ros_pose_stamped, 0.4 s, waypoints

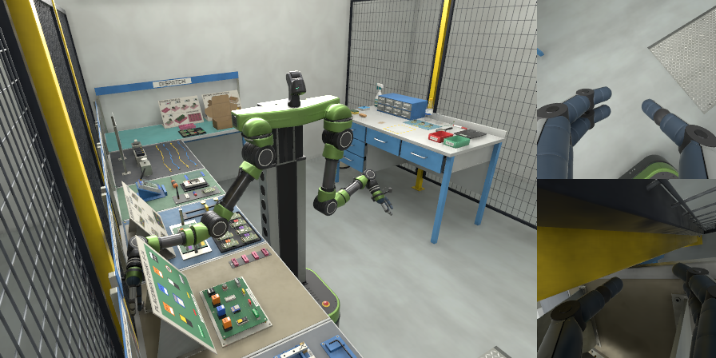R 375 -877 925, 56 -24 -79, -80 10 -59, 62, tips 0 -13 146, 12 60 147, -12 74 147. L 169 552 809, 33 51 -79, 78 -62 -6, 35, tips 0 26 146, 12 -25 147, -12 -25 146. Base. Camera 1425 -790 1866, -82 37 -43, 43 90 -5
right_pose: {position: {x: 0.3746, y: -0.8770, z: 0.9248}, orientation: {x: -0.609, y: 0.726, z: -0.286, w: 0.146}}
right_gripper: {position: 0.0623}
right_thumb: {thumb_x: 0.0000, thumb_y: -0.0127, thumb_z: 0.1457}
right_index: {index_x: 0.0115, index_y: 0.0596, index_z: 0.1469}
right_middle: {middle_x: -0.0115, middle_y: 0.0738, middle_z: 0.1467}
left_pose: {position: {x: 0.1686, y: 0.5524, z: 0.8086}, orientation: {x: -0.857, y: -0.405, z: -0.274, w: 0.166}}
left_gripper: {position: 0.0346}
left_thumb: {thumb_x: 0.0000, thumb_y: 0.0264, thumb_z: 0.1456}
left_index: {index_x: 0.0115, index_y: -0.0253, index_z: 0.1466}
left_middle: {middle_x: -0.0115, middle_y: -0.0253, middle_z: 0.1463}
base: {forward: 0.0000, left: 0.0000, turn_left: 0.000}

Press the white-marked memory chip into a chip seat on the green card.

right_pose: {position: {x: 0.3668, y: -0.8762, z: 0.9224}, orientation: {x: -0.617, y: 0.726, z: -0.275, w: 0.129}}
right_gripper: {position: 0.0621}
right_thumb: {thumb_x: 0.0000, thumb_y: -0.0120, thumb_z: 0.1454}
right_middle: {middle_x: -0.0115, middle_y: 0.0737, middle_z: 0.1466}
left_pose: {position: {x: 0.1685, y: 0.5524, z: 0.8086}, orientation: {x: -0.857, y: -0.405, z: -0.274, w: 0.166}}
left_gripper: {position: 0.0349}
left_thumb: {thumb_x: 0.0000, thumb_y: 0.0264, thumb_z: 0.1450}
left_index: {index_x: 0.0115, index_y: -0.0258, index_z: 0.1463}
left_middle: {middle_x: -0.0115, middle_y: -0.0254, middle_z: 0.1461}
